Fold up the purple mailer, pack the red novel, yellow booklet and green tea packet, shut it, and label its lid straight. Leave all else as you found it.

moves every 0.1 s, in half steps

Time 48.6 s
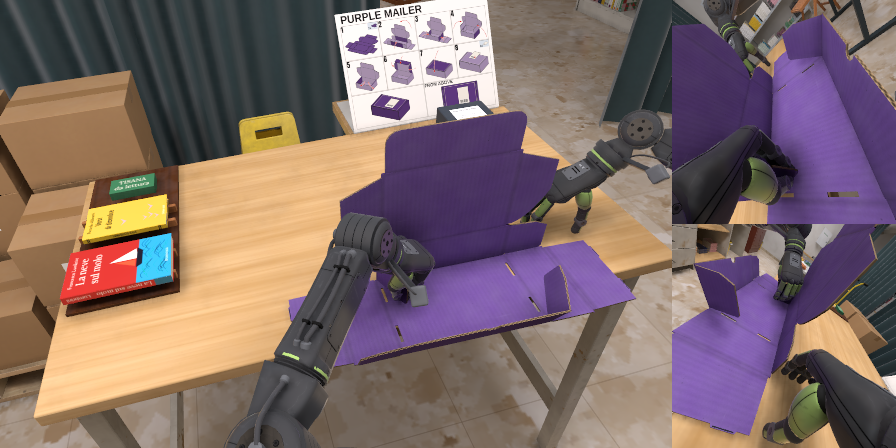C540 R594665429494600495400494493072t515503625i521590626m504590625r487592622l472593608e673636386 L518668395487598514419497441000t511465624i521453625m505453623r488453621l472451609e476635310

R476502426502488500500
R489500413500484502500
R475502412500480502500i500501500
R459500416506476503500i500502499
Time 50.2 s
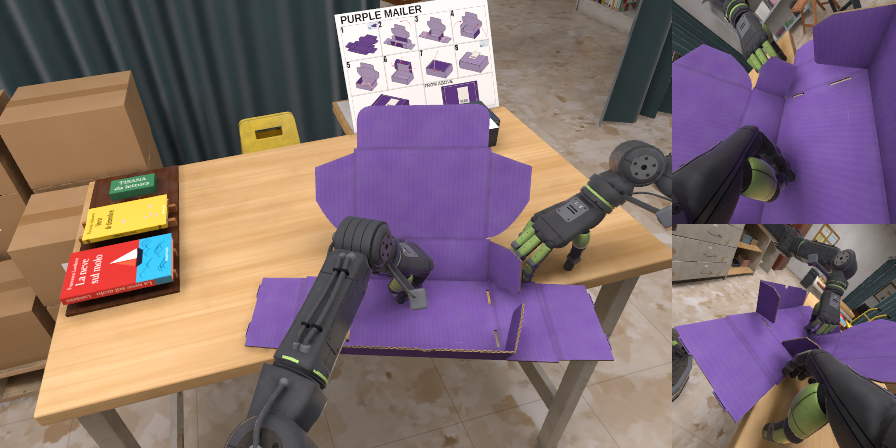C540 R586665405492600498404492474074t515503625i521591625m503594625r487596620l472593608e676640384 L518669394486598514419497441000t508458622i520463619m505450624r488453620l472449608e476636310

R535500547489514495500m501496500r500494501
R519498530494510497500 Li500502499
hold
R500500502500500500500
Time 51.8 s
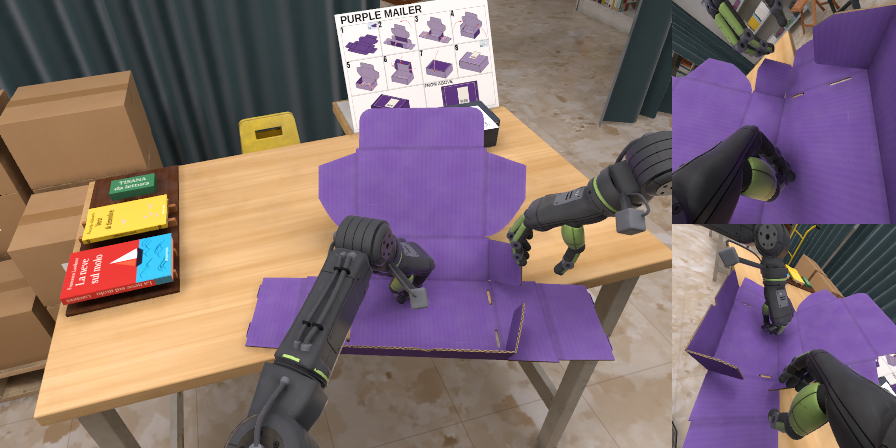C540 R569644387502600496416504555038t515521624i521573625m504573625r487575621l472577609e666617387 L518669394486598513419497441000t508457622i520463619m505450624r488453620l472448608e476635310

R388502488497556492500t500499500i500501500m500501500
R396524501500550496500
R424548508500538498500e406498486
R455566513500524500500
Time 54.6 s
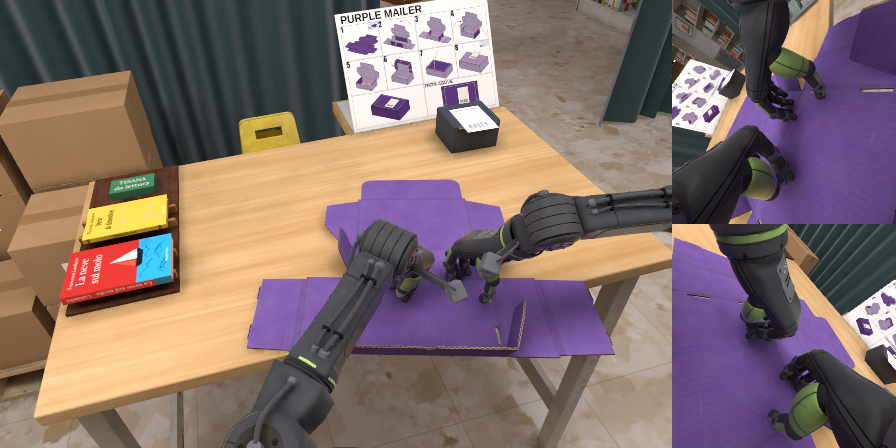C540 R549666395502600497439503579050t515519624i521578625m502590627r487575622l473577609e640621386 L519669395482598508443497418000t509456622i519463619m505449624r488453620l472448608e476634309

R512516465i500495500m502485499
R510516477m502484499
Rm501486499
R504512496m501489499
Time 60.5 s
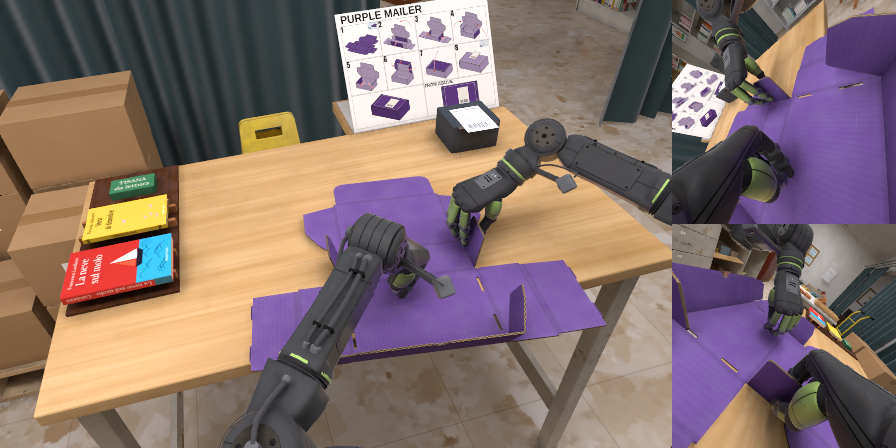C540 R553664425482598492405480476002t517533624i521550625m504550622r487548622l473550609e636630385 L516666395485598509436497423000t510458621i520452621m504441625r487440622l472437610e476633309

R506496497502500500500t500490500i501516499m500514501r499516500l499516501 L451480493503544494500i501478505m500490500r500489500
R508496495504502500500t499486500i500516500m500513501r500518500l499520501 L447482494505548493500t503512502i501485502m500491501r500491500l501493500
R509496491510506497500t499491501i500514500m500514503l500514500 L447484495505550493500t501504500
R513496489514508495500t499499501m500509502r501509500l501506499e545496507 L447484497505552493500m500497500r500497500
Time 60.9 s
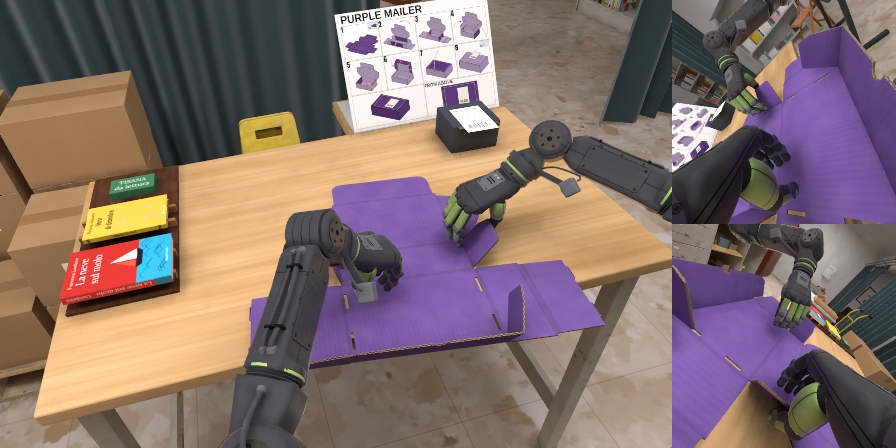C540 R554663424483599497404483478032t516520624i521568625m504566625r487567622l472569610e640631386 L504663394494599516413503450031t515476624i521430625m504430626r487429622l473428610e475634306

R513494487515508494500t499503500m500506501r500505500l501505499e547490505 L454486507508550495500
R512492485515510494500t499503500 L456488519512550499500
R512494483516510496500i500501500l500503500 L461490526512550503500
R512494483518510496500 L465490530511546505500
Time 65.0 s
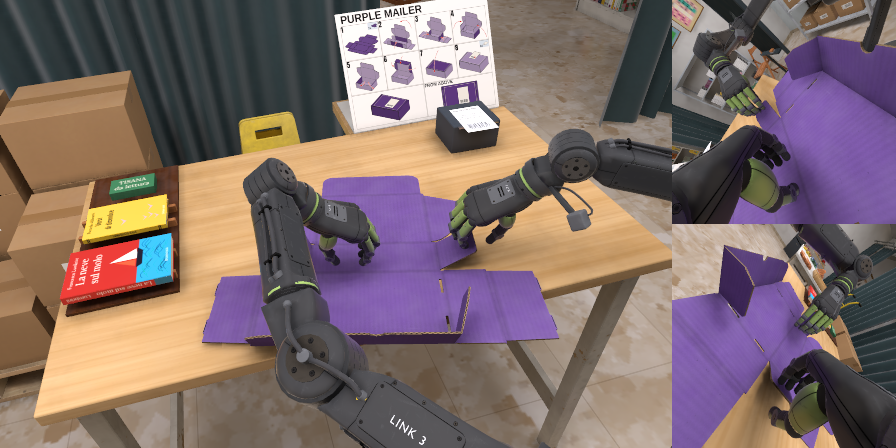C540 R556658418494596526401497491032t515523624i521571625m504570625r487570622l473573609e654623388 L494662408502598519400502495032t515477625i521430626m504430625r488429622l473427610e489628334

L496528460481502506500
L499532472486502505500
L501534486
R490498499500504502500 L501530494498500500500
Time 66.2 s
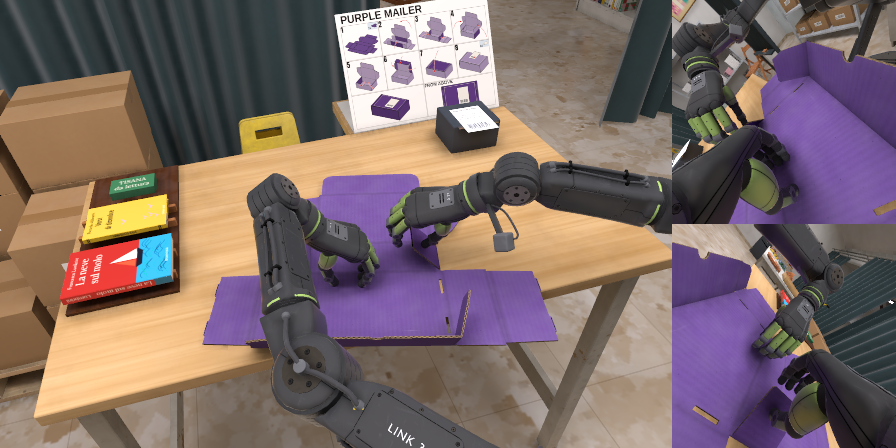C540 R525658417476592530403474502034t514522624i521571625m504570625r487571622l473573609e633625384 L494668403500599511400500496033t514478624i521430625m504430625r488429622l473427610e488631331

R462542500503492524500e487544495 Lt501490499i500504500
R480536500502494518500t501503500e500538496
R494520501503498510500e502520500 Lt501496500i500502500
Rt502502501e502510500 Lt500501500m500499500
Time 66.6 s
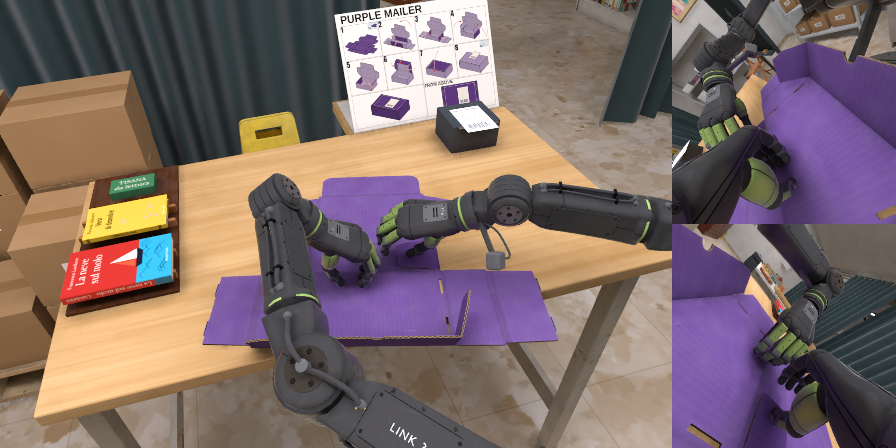C540 R521663417465588531407464498032t513523624i521571625m504570625r487571622l473573609e631632384 L494668403500599511400501496022t515469623i521433624m504432625r488429622l473427610e488631332

Lt500503501i500499501
R506500501497502494500t503501501 Lt500504501
R522476502496504484500t504501500 Lt500505501i500498501
R542454502497508476500 L496504500
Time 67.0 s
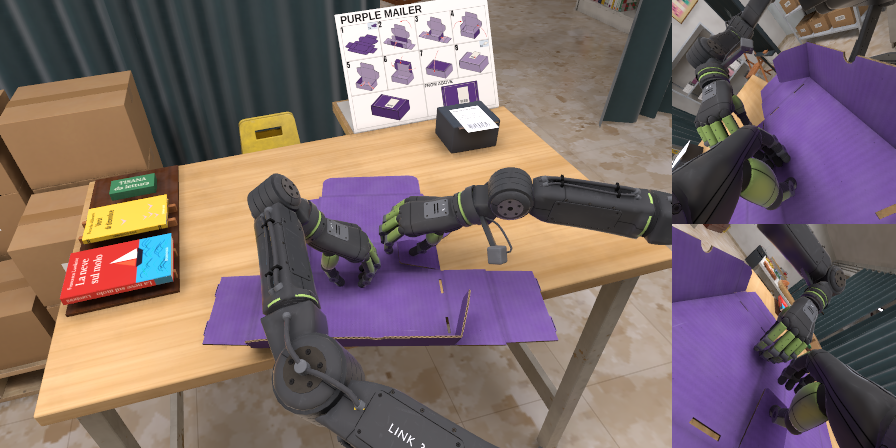C540 R524660418473591531404471500030t516525625i521571625m504570625r487571622l473573609e632630384 L494668403501599511400501496024t515470623i521432625m504431625r488429622l473427610e488631332

R564454501497510472500t502499500 L496478498m500499500
R570460497497508474500t500498500 L500446504504494502500i500499500
R557444492t499499500 L510416515515482494500t500503500
R538432478497496494500e522454502 L514406523525472489500
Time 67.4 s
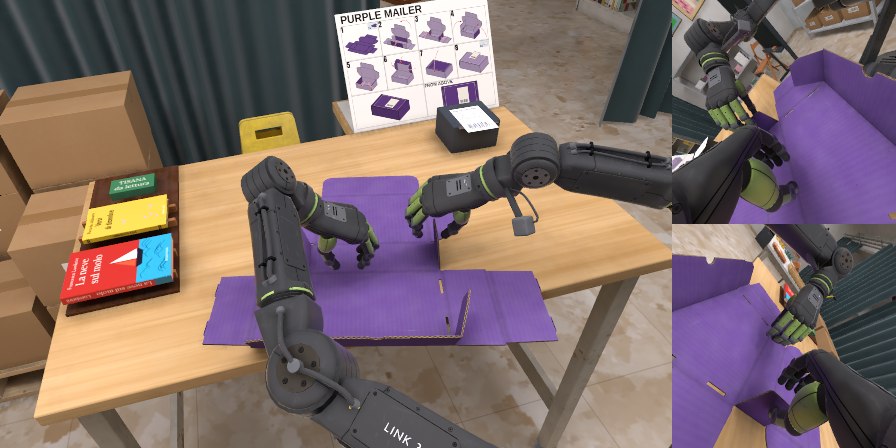C540 R536650417487594530401485505031t516524625i521571625m504570625r487571622l473573609e638619386 L494657406502598517401504487030t515475624i520430625m504430625r488429622l473427610e487628331

R519442454489486489500e500462496 L515404527529468487500e479482472
R507462429480476482500e477478492 L512418523525474487500e484484478
R501480411474468479500e463488490 L509454513513486493500
R502494421476468480500
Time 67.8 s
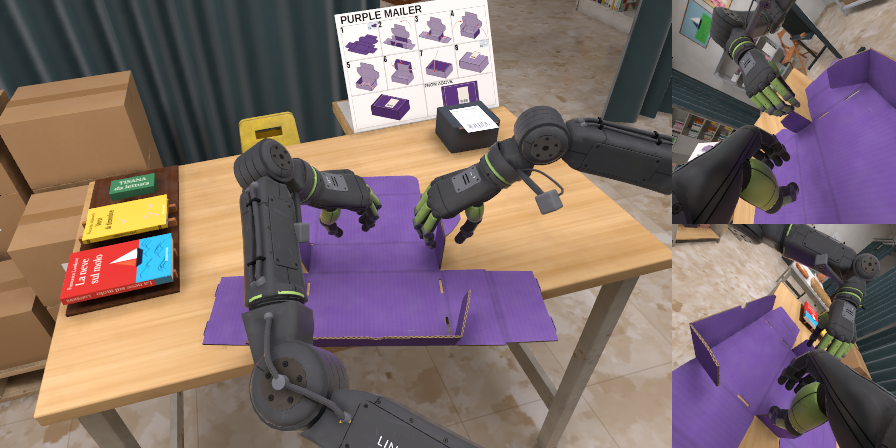C540 R538643401496599514401497488031t516524625i521571625m504570625r487571622l473573609e636613385 L496643411504595531404513473031t515476624i521430625m504430625r488429622l473427610e484625326

R503496455487482489500
hold
hold
R502498500500500500500
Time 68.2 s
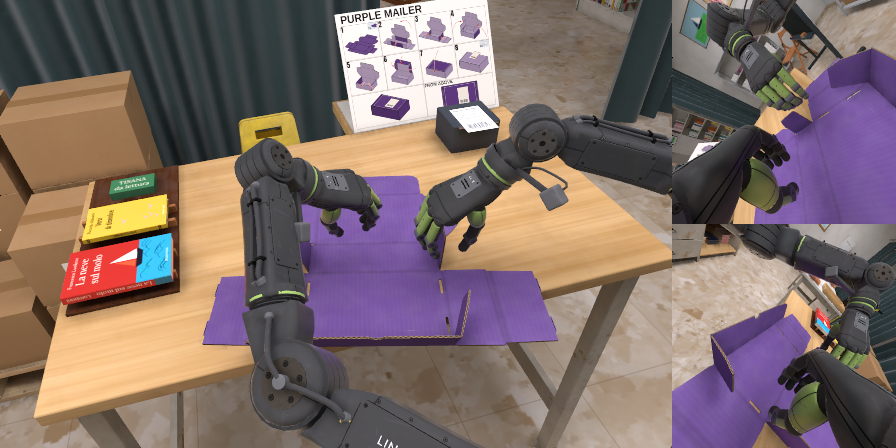C540 R538643398498599510401500483031t516524625i521571625m504570625r487571622l473573609e634613384 L496643411504595531404513474031t515477624i521430625m504430625r488429622l473427610e484626326

hold
hold
hold
hold
B499504497
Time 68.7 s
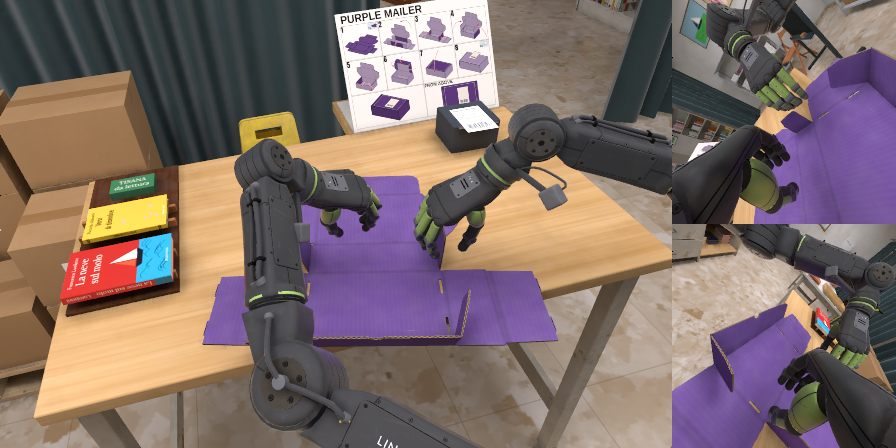C540 R538643398498599510401500483031t516524625i521571625m504570625r487571622l473573609e633613384 L496643411504595531404513474031t515477624i521430625m504430625r488429622l473427610e484626326

B498514492
B497526484
R495498494 B495536478
B494545473
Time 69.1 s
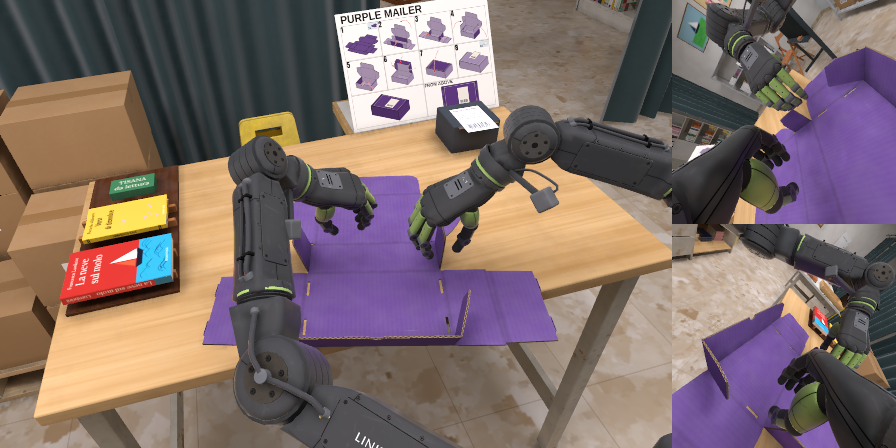C540 R534643397498599510401500487031t516524625i521571625m504570625r487571622l473573609e628613379 L493643412505595531403513478031t515477624i521430625m504430625r488429622l473427610e476626328

B493552469
B493556466
B493558464
B493557465
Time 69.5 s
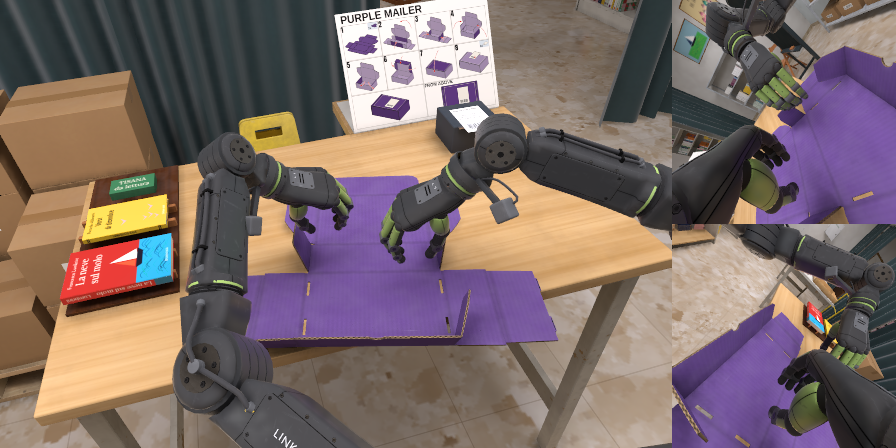C540 R523643395500599511400500497031t516524625i521571625m504570625r487571622l473573609e615613368 L483643414509595530402513487031t515477624i521430625m504430625r488429622l473427610e459626332

B493554466
B494549470
B495542474
B496533480
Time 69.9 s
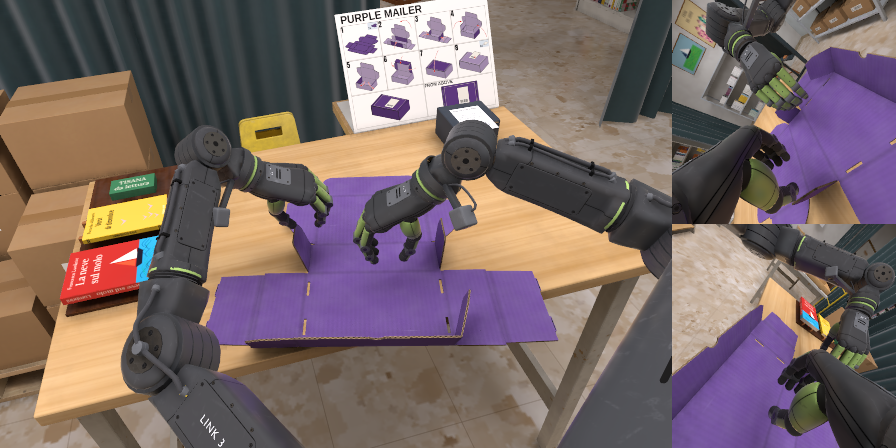C540 R513643395501599511400500506031t516524625i521571625m504570625r487571622l473573609e603613359 L475643418512595529401513497031t515477624i521430625m504430625r488429622l473427610e444626338

B497522486
B498511493
hold
L504496498
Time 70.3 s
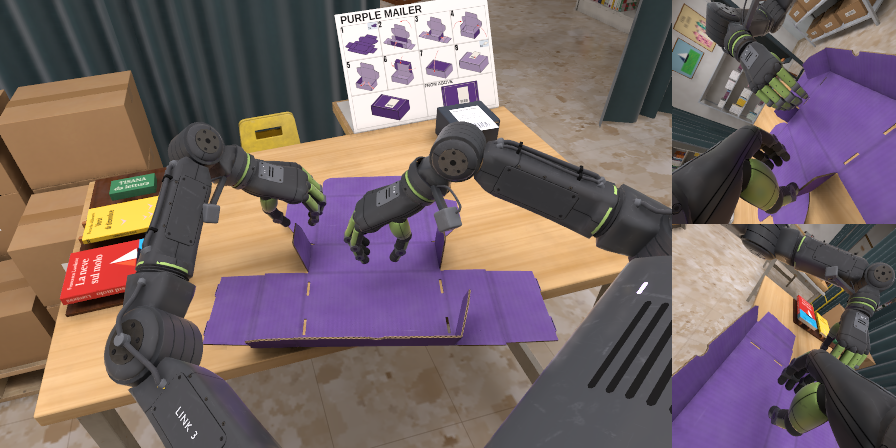C540 R510643395501599511400500509031t516524625i521571625m504570625r487571622l473573609e599613357 L473643419512595529401513499031t515477624i521430625m504430625r488429622l473427610e439626340

hold
hold
hold
hold
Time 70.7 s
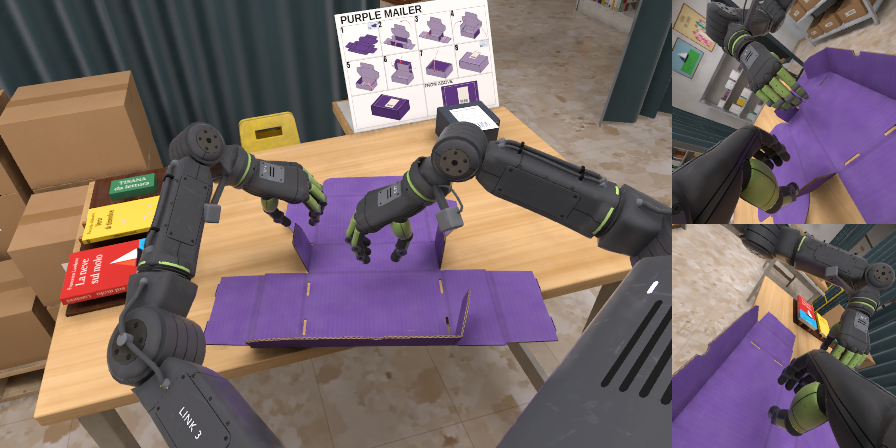C540 R510643395501599511400500509031t516524625i521571625m504570625r487571622l473573609e599613357 L473644419512595529401513499031t515477624i521430625m504430625r488429622l473427610e439626340

hold
hold
R504532498 L496516500500498500500
R506568499500498500500 L490532505
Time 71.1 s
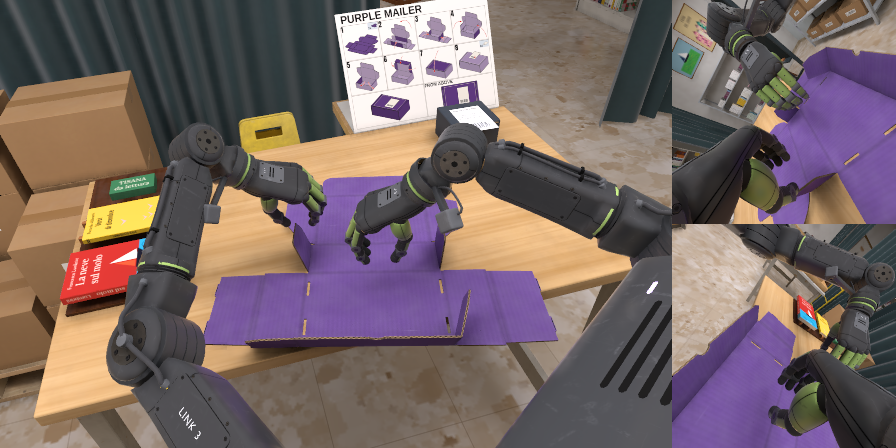C540 R511645395501599511400500509031t516524625i521571625m504570625r487571622l473573609e599615357 L473645419512595529401513499031t515477624i521430625m504430625r488429622l473427610e439626340

R506584499 L492538505500498500500
R506580499 L498532502
R506568497 L502526498502498500500
R506554497e508528499 L504524498
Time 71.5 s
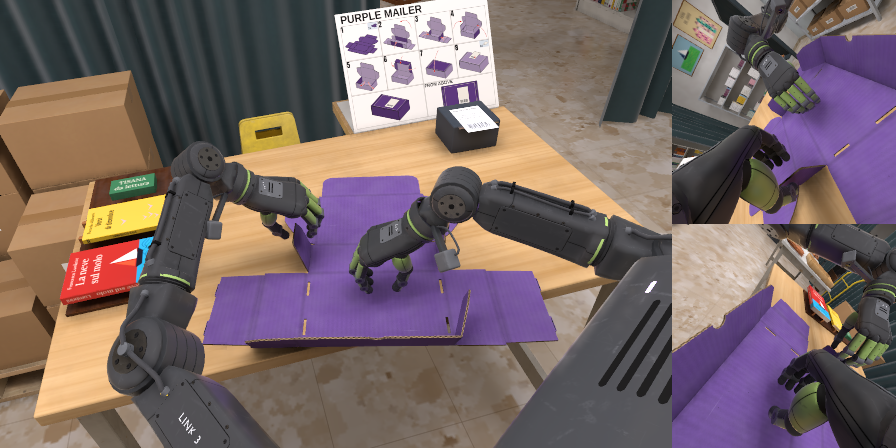C540 R511663395501599510400500508031t516524625i521571625m504570625r487571622l473573609e602625358 L471653420512595530401513498031t515477624i521430625m504430625r488429622l473427610e438630339

R504540500e502518500 L504524498
R502530500e498514500 L508522499
R504526500t499500500 L530508499500500498500
R504528500 L554498498500502496500e509504509
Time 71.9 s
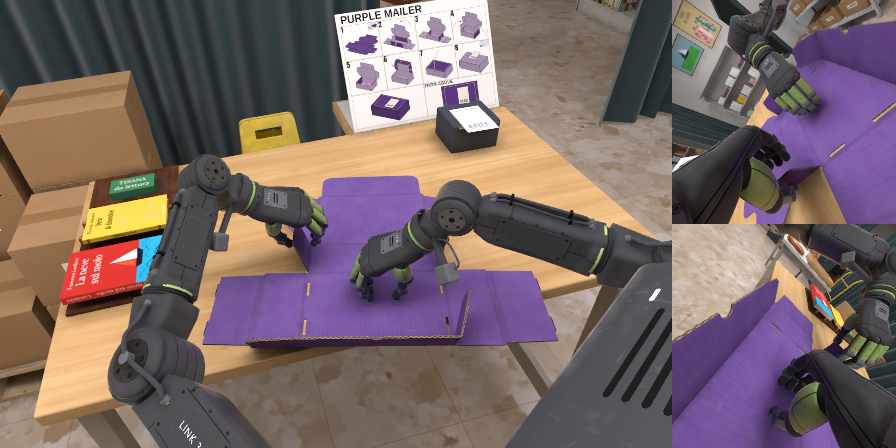C540 R511667395500599511400499508031t515523624i521569625m504570625r487571622l473573609e602627358 L474657419512595530401514497031t515477624i521430625m504430625r488429622l473427610e438633338

L566496499501504490500e509506507
L566504497500506482500
Ri500502501 L558520496499508476500
L548534499501508476500
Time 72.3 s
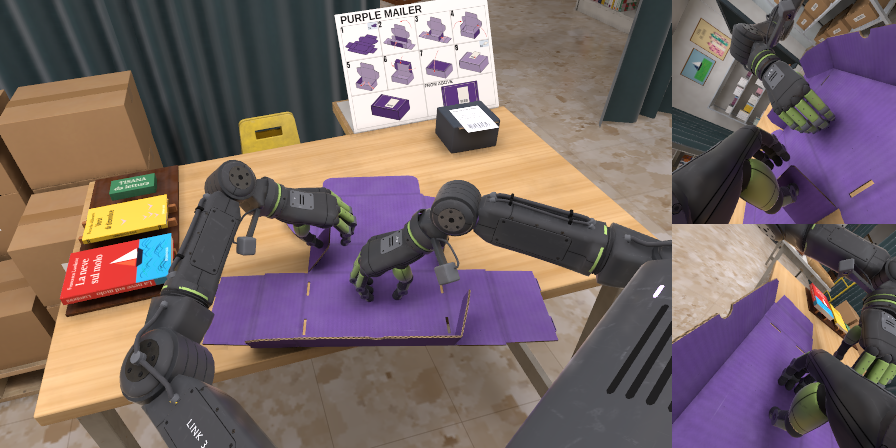C540 R511667395500599511400499508032t515523624i521569625m504570625r487571622l473573609e602626358 L488658419524592530403525501032t515477624i521430625m504430625r488429622l473427610e440637340

Ri501502501 L534538500502506480500
Ri501503501 L520534500500504484500
L510520501
hold
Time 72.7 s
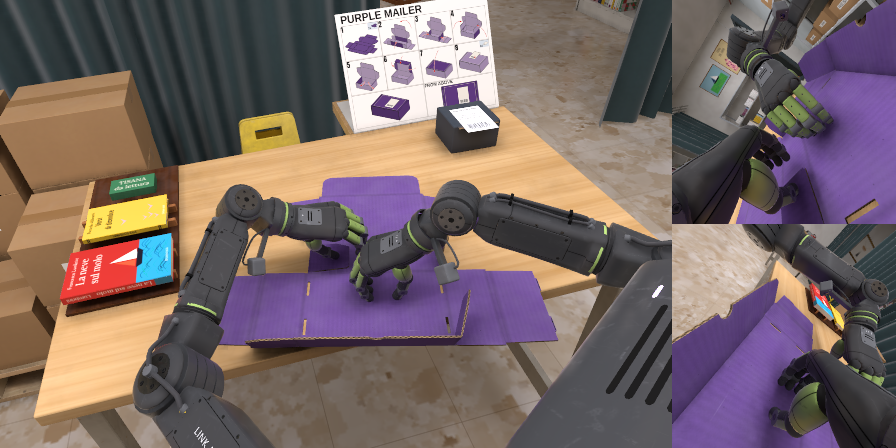C540 R511667395500599511400499508032t515523624i521569625m504570625r487571622l473573609e602626358 L493665419535589529407536504032t514477624i521430625m504430625r488429622l473427610e442643339

Rt500501500i501504501 Lt501499501
L498498500500500502500
L482476502499496512500
R504526500498498498500i501504501 L464452504499492524500t501500500
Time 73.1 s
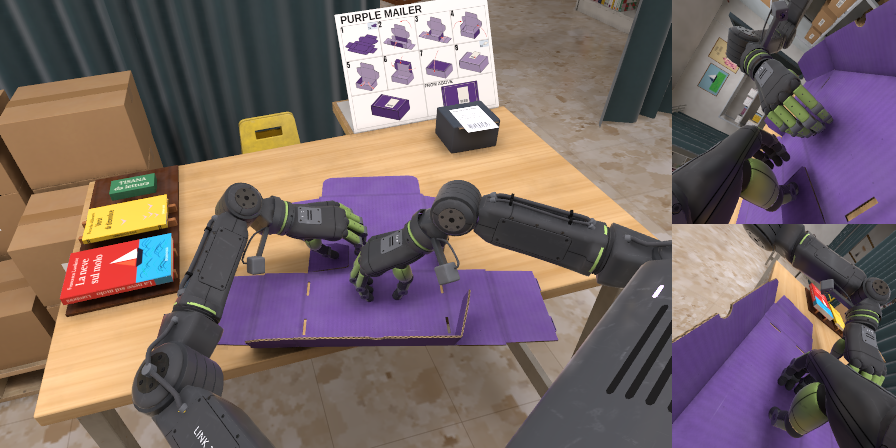C540 R511667395500599511400499508032t515523624i521569625m504570625r487571622l473573609e602626358 L492663419532590530405532504031t515476625i521430625m504430625r488429622l473427610e441642339

Ri501505501 L444450504499492530500
L434468503499492530500
L442486504495498533500t500501500e501454508
Rt499501501i501505502 L458496506492502535500
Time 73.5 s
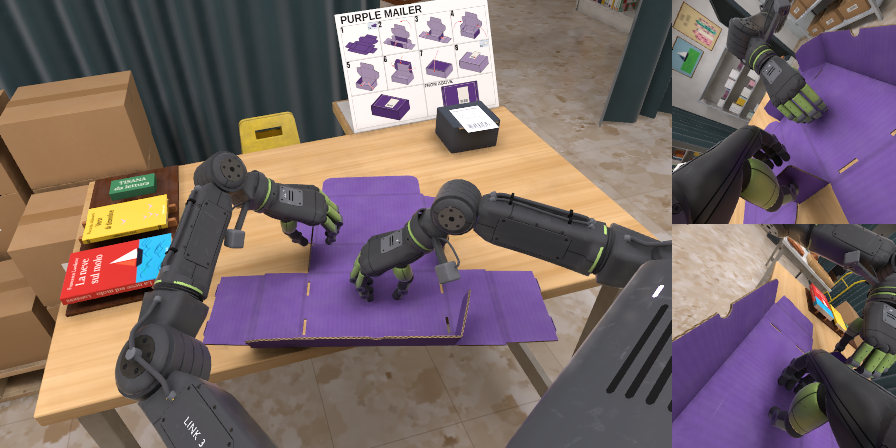C540 R511667395500599511400499508032t515523624i521569625m504570625r487571622l473573609e602626358 L478656419510595529401510499031t515476625i521430625m504430625r488429622l473427610e440632340

L480498504495504525500
hold
R504528500i501506501
hold
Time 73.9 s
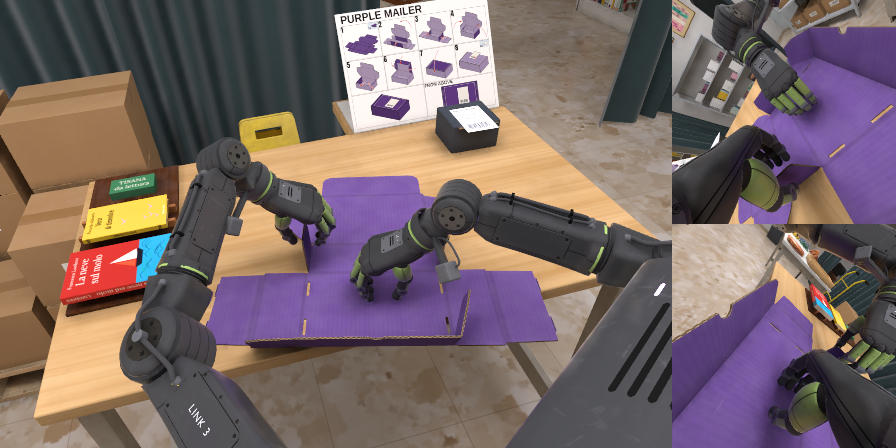C540 R511666395500599511400499508031t516523625i521569626m504570625r487571622l473573609e602626358 L475656420500597526400500501032t515477625i521430625m504430625r488429622l473427610e442628342

hold
Rt498501500
L500502504
Ri501506501
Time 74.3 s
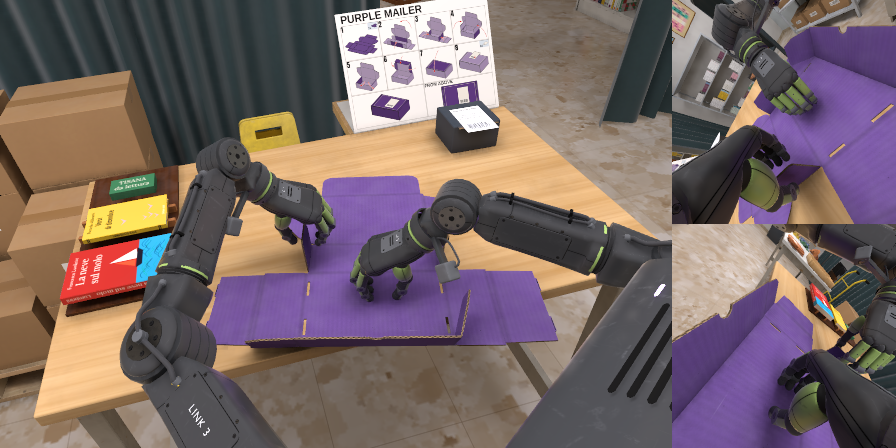C540 R511666395500599510400499508031t516524625i521570626m504570625r487571622l473573609e602626358 L475656420500597526400500501032t515477625i521430625m504430625r488429622l473427610e442628342

Ri501507501
L502500502
hold
Rt498500499
Ri500507501 Lt500494500i500504500m500505500r500505500l500504500
hold
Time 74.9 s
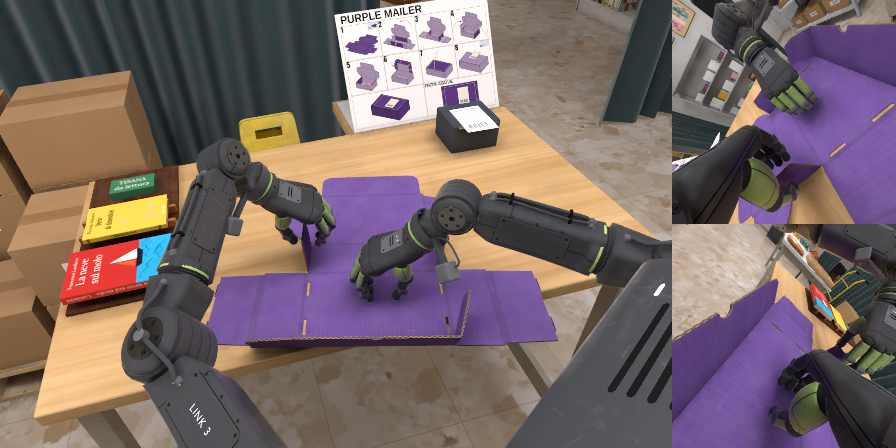C540 R511667395500599510400499508031t515523624i521569625m504570625r487571622l473573609e602626358 L475656420500597526400500501030t515476625i520431625m504431625r488430622l473428610e442628342

Rt498500500 L500498502t500494500i501504500m500505500r500505500l500505500
Lt500495500i501504500m500505500r500505500l500505500
Rt500502500i500501500 Lt500495500i500504500m500505500r500505500l500506500
Rt501506499i500498500m500499500 Lt500495500i500504500m500505500r500505500l500506500
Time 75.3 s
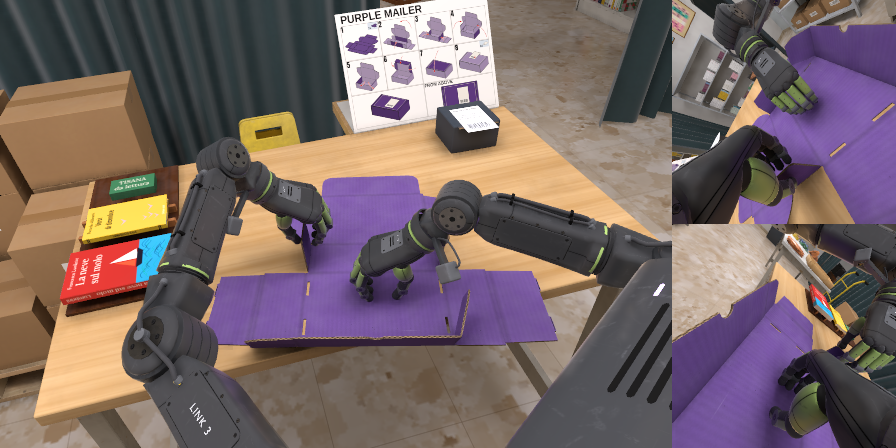C540 R511667395499599510400499507031t515523624i521570625m504570625r487571622l473573609e602626358 L475656420500597526400500501016t515468625i521437625m504438625r488437622l473435610e442628342

Ri500497500 Lt500495500i500504500m500505500r500505500l500506500
Rt501507499i500496500 Lt500495500i500504500m500505500r500505500l500506500
Rm500499500 Lt500495500i500505500m500505500r500505500l500506499
Lt500494500i500505500m500505500r500505500l500506499
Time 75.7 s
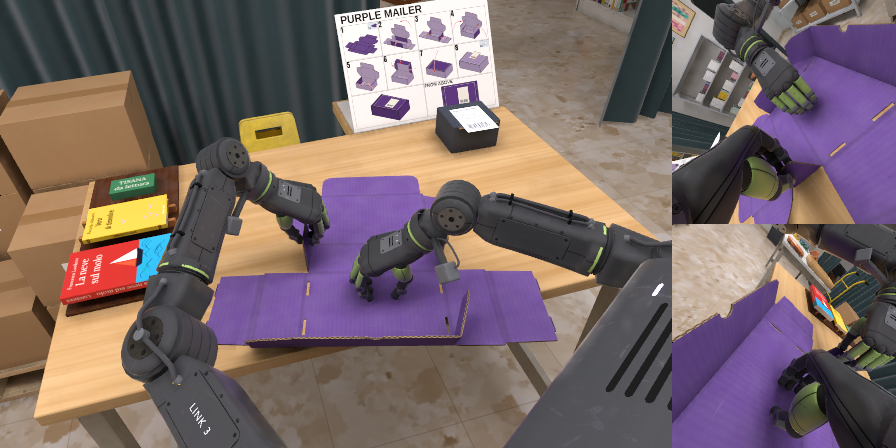C540 R511667395499599510400499507029t515524624i520569625m504569625r487571622l473573609e602626358 L475656420500597526400500501004t515462625i521442625m504444625r488443622l473443609e442628342

Ri500498500 L504498496t500494499i500505500m500505500r500505500
Rt501504500 L503494486500498502500t500498499i500505500m500501500r500504500
Rt501503500i501499500m500501500 L503490476500496504500t500497499m500501499r500501499l500502500
Rt501502500 L503492472499496506500t501486495i499504498m500504498r500502499l500503500
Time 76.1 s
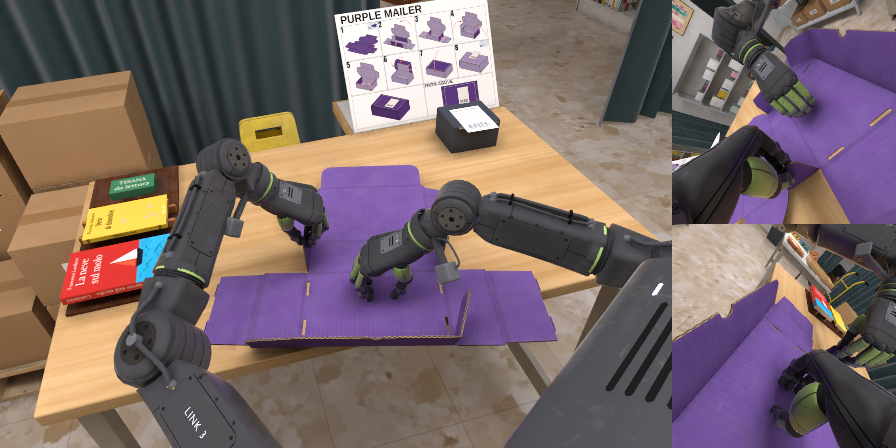C540 R511667395499599510400498507028t515525623i520569625m504568625r487571622l473573609e602627358 L475655418498596526400498499001t515462625i521447626m504446626r487447622l473447609e440629340

R506526499t501501500 L505494473499494506500t503475490i499508496m500506497r500503499
Ri500500501 L505496473499492506500t504468485i499512493m501508496r501503499
Ri500499500 L507498473497492506500t505470486r501505498
Rt500502500 L507500471495490507500
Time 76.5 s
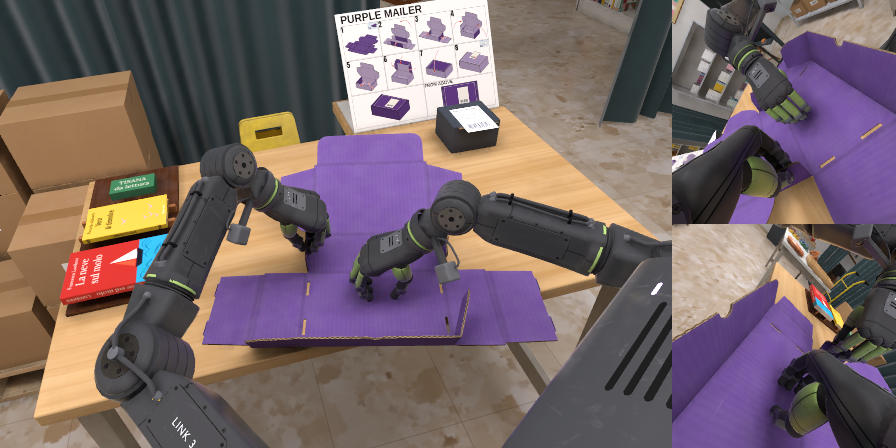C540 R511667395499599510400498507029t515525623i521569625m504569625r487571622l473573609e602626358 L476654412493596525400494495000t514460625i521447624m504447625r487446622l473449609e436629336

L507504471495486507500i499512495
Rt501503500i500498500 L507506473495484507500
Rt501504500m500499500 L506508479494486505500t506470486
Rt501505500 L503506488
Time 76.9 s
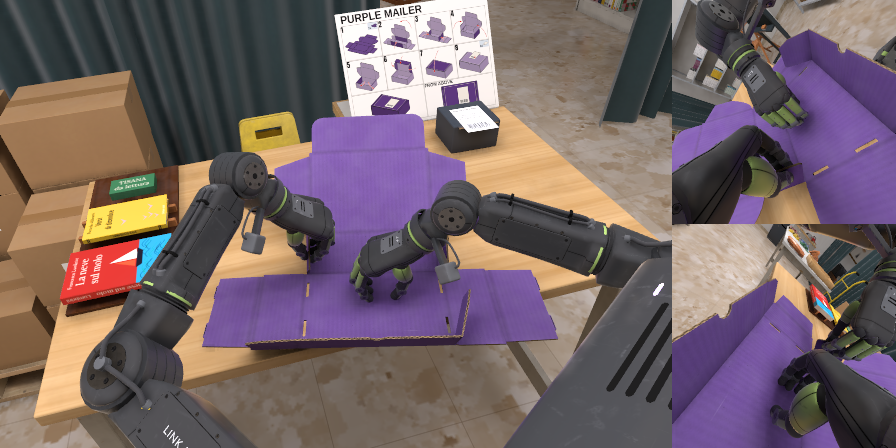C540 R511667395499599510400499507029t514525623i521569624m504569625r487571622l473573609e602626358 L478655407486596523402490486000t513460625i521448624m504447625r487446622l471450609e433629333

L501506494
Rt501503500 Lt507470486i499511495l504500500
Rt501502500i500498500m500501500
Rt501501500i500499500 L499506494494496501500t507469485i499512495l505500500
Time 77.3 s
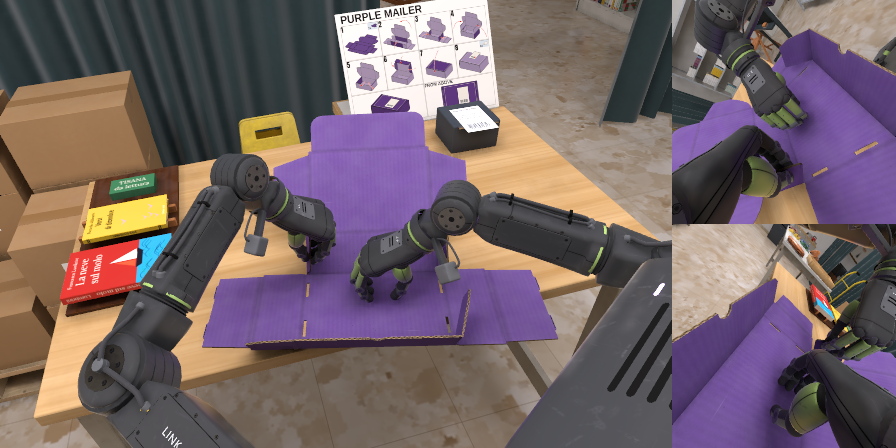C540 R511667395500599510400499507028t515526624i521569625m504569625r487571622l473573609e602626358 L478655407486596523402489485000t514460625i521448625m504447625r487446622l471450608e432629333

Rt501500500 L501510486494490501500t507468484i498512494
L504516477492484501500
Rt501501500 L505524475492480499500l506499500
Rt501503500i500498501 L505532475490480499500
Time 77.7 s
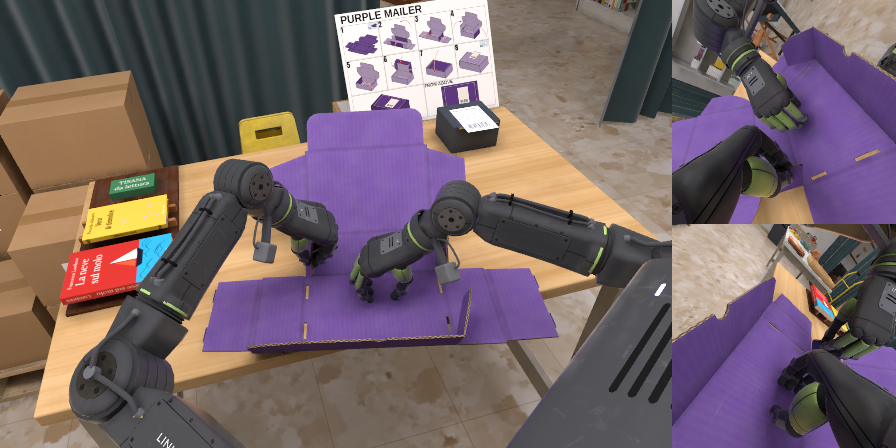C540 R511667394500599510400499507029t515525623i521569624m504569625r487571622l473573609e602626358 L479655404484596523403489477000t513460625i519448624m504447625r487446622l469450608e430629330

Rt501504500m500499500 L503540476490480497500t506468484i501513494m500509496l504498501
Rt501505500 L502544480491480493500t505468484l505497501
Rt501504500 L501544486493480491500
Rt501502500i500499500 L501540492497482490500t504470485i499515493l500502499e483506476
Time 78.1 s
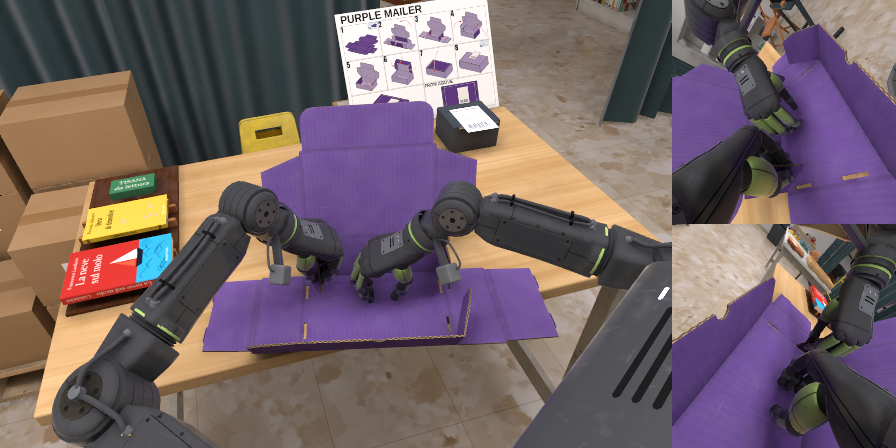C540 R511667394499599511400498507028t515526624i521569625m504568625r487571622l473573609e602627358 L481660399485597519407493465000t515458624i522446625m504447625r487447622l472447609e427632325

Rm500501500 L500540496499486490500i498516493l501501500
Rt501501500i499500500 L500538498499488492500
Rt501500500 L498538502497494494500
Rt501499500i500501500 L496540504i499518492l500501500
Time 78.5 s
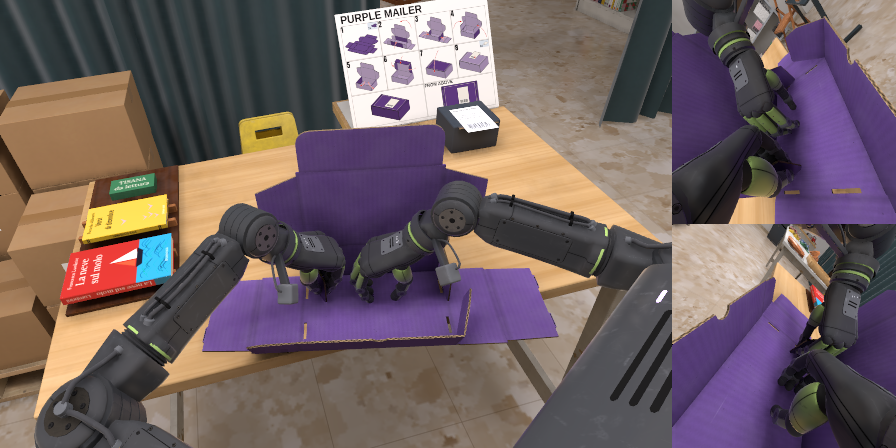C540 R511667394499599511400499507028t514526624i521569625m504569625r487571622l473573609e602627358 L482665397490597520409499458000t515458624i520445625m504447625r487448621l473448609e424633321

L494540505494498501500t504470485i499516493
hold
Rt501501500i500499500
Rt501503500i500498500m500499500
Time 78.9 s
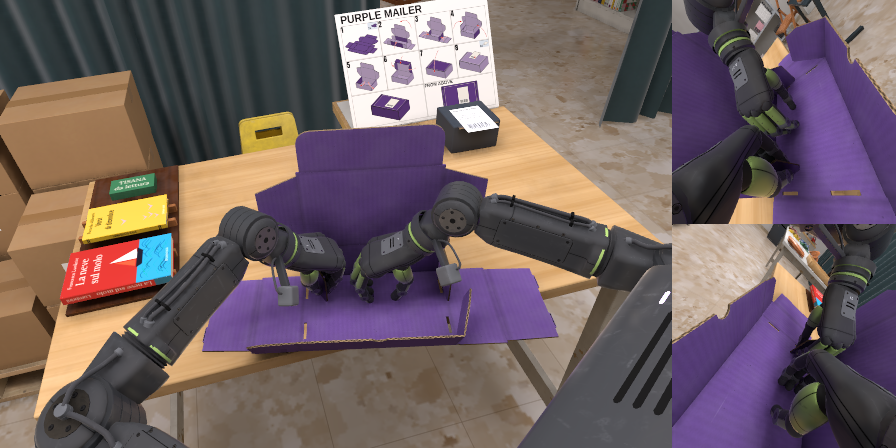C540 R511667394499599511400499507028t514526623i521569624m504569625r487571622l473573609e602627358 L482665397491598520409500458000t515457624i518445625m503447625r487448621l473449609e424633321

Rt501504500
R506504503t501500501i500501501m500503500r500504500l499503500
R510474499t501487502i500513502m500514501r500514501l499511500
R521432488498500500500t500474502i500520501m500524501r500521500l500520498
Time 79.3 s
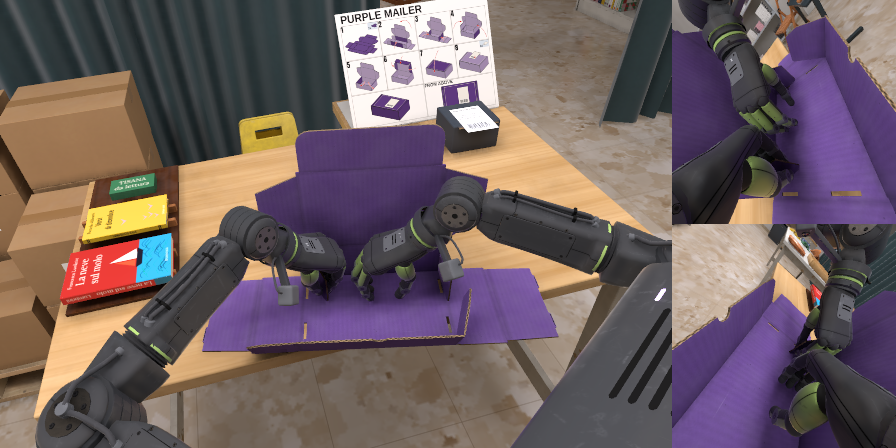C540 R513663394501600510400500507043t515520625i521577626m504578626r487580623l472581610e603626358 L482666398491598519409500458000t515457624i518445625m503447625r487449621l473449609e424633321

R533394472496498504500t500474500i500522500m500521500r501517500l500519497
R561400469495498507500m500513499r500512499
R588424475493500507500r500506499e589474485
R615456486491504509500e608492477 Ll500501500
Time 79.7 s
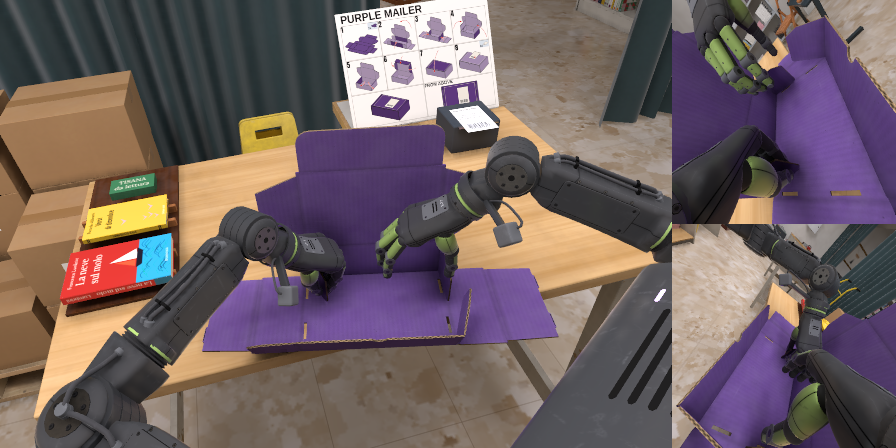C540 R528644387495600507400495507081t515499624i521595626m504595625r487595622l472596607e616618356 L482666397491598520409500458000t515457624i518445625m503447625r487448621l473449609e424633321

R634482494491508509500
R646500495491510509500
R646508491493510509500
R641520479495510507500e621528425 Ll500501500
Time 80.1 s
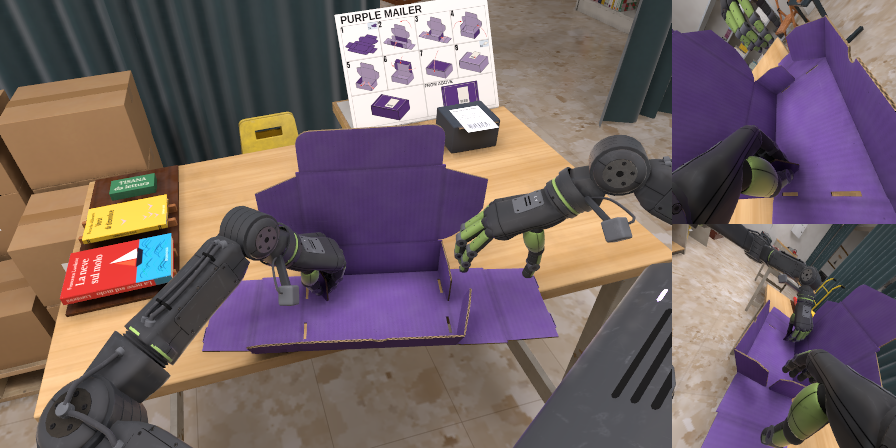C540 R558644385488599503402488515082t515498624i521595626m504595625r487596621l472596607e642624347 L482666398491598519409500458000t515457624i517445625m503447625r487449621l473450609e424633321

R635534466499510506500
R634540458499512506500
R630542456499512506500
R618560455501514510500
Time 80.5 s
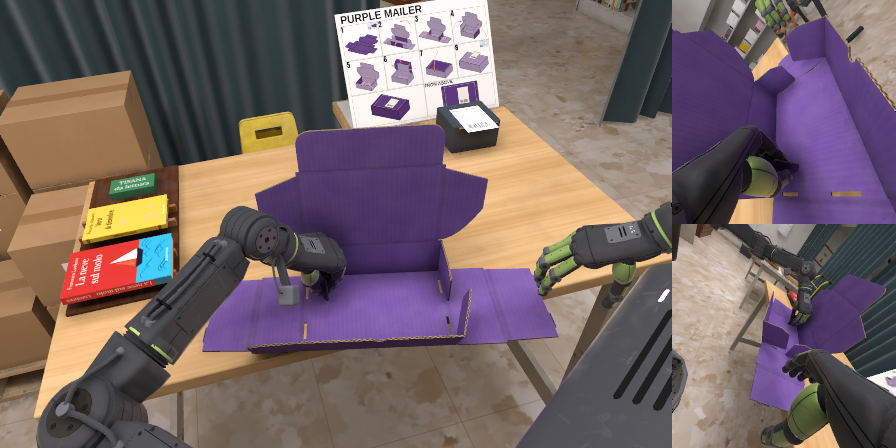C540 R586652375483598505404482523082t515498624i521595626m504595625r487596621l472596607e666630325 L482666398491598519409500458000t515457624i517445625m503447625r487449621l473450609e424633321

R598586456504518516500e573518356
R561610471504514520500e546514387
R521624494504506522500
R489632513504498522500
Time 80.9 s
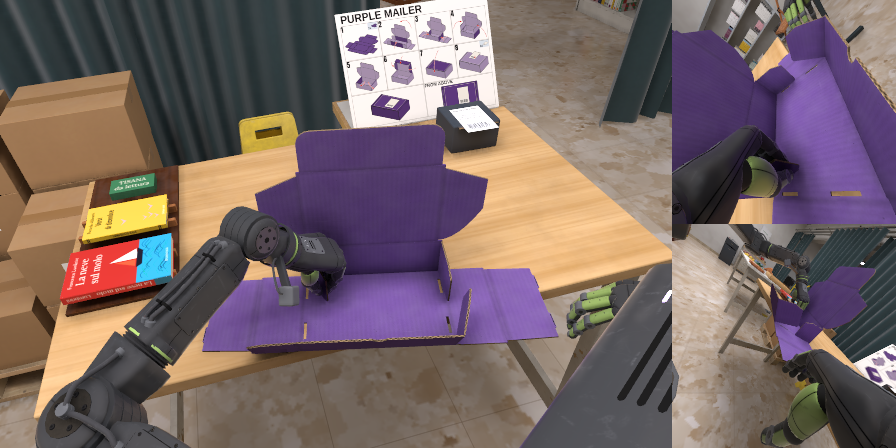C540 R597676370469595510410467530082t515498624i521595626m504595625r487596621l472596607e677635301 L482666397490598520409500458000t515457624i517445625m503447625r487449621l473450609e424633321

R472628523506492519500
R452592519505492514500
R437542509
R446492502
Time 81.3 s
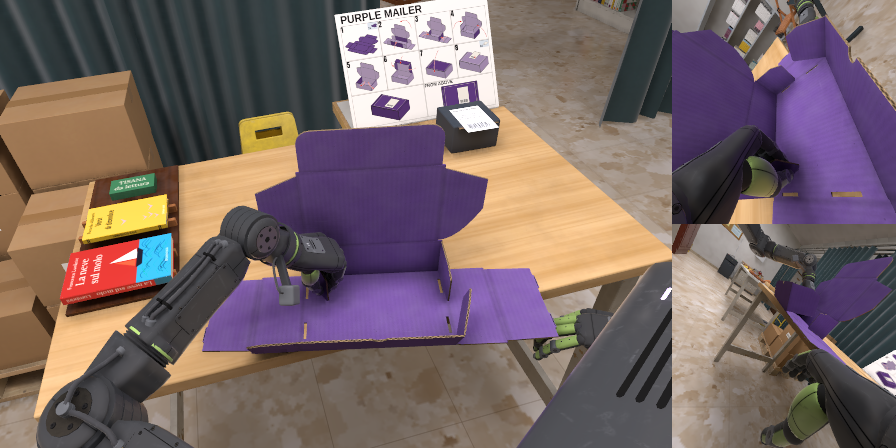C540 R586692373460591511412459525082t515498624i521595626m504595625r487596621l472596607e673646307 L483666398490598519409499458000t515457624i517445625m503447625r488449621l473450609e424633321

R472456501500500500500e501480512
R496438502
R506436503500500502500
R502436504
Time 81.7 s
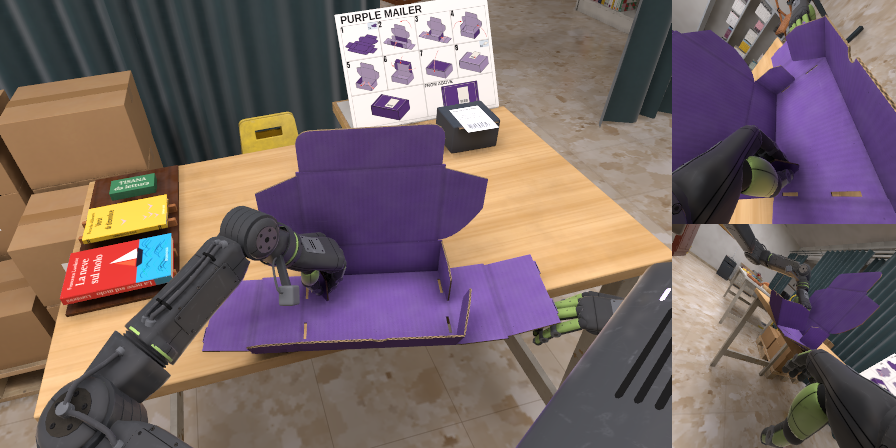C540 R585679373460591511413458525082t515498624i521595626m504595625r487596621l472596607e674642307 L482666398490598519409499458000t515457624i517445625m503447625r488449621l473450609e424633321

R499436506
R491436511500500500500m499501500 L492530503
R483440514 L492526503
R478440516 L492522503
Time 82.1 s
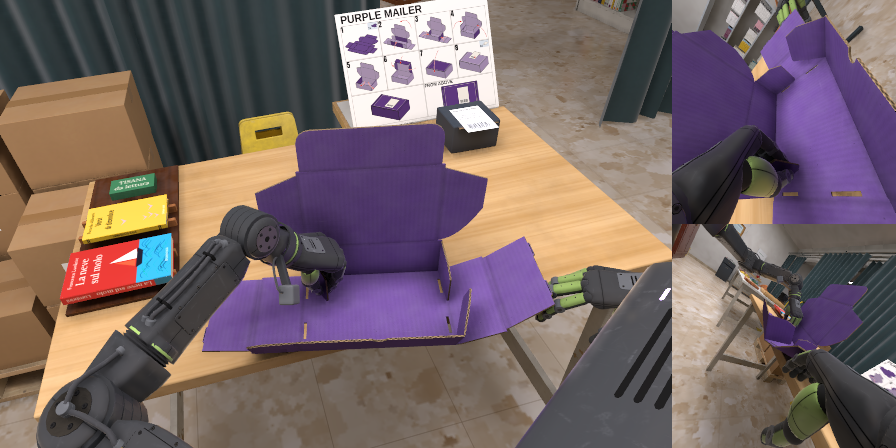C540 R583666374459591512413458525082t515498624i521595626m504595625r487596621l472596607e673638310 L482665398490598519409499458000t515457624i517445625m503447625r487449621l473450609e424633321

R478438516 L492514503
R473442513500502500500m500501500e491478527 L492508503
R465446510 L492502503
R456450507500502498500 L494496503
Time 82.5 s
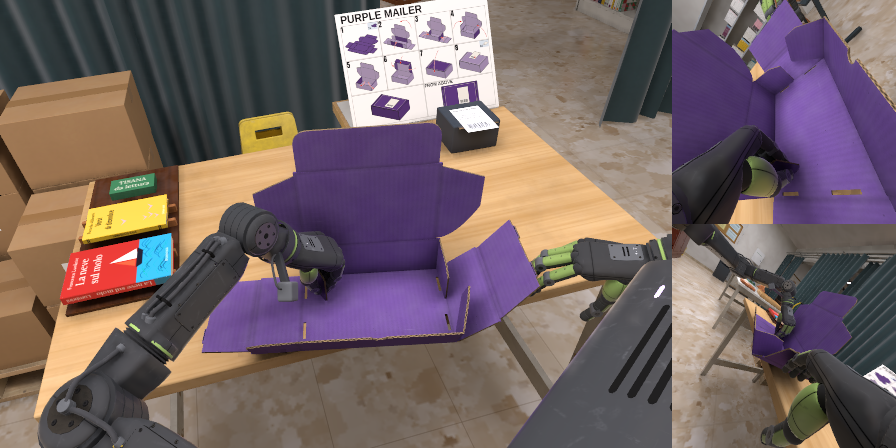C540 R577654377460591512413458526082t515498624i521595626m503595625r487596621l472596607e671635316 L482665398490598518409498458000t515457624i517445625m503447625r488449621l473451609e424633322

R452452505500504498500m501501500 L496490500
R452456501500506498500 L498490500
R452456499500506496500
R447460495497512492500
